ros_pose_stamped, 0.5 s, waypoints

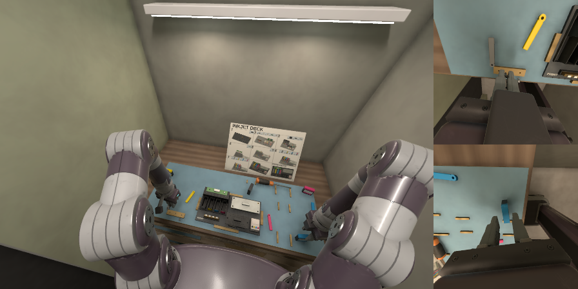R 305 -324 99, 0 0 -100, -99 -16 0, 30. L 329 292 84, 0 0 -100, -12 -99 0, 8. Base. Camera 22 15 838, 70 13 -70, 18 -98 0
right_pose: {position: {x: 0.3045, y: -0.3242, z: 0.0985}, orientation: {x: 0.762, y: -0.648, z: -0.001, w: 0.000}}
right_gripper: {position: 0.0297}
left_pose: {position: {x: 0.3285, y: 0.2917, z: 0.0841}, orientation: {x: -0.998, y: 0.058, z: -0.001, w: 0.001}}
left_gripper: {position: 0.0076}
base: {forward: 0.0000, left: 0.0000, turn_left: 0.000}

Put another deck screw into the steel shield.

right_pose: {position: {x: 0.3051, y: -0.3244, z: 0.0983}, orientation: {x: 0.762, y: -0.648, z: -0.001, w: 0.000}}
left_pose: {position: {x: 0.3478, y: 0.2087, z: 0.1065}, orientation: {x: -0.999, y: 0.047, z: 0.002, w: 0.001}}
left_gripper: {position: 0.0049}
base: {forward: 0.0001, left: 0.0000, turn_left: 0.000}
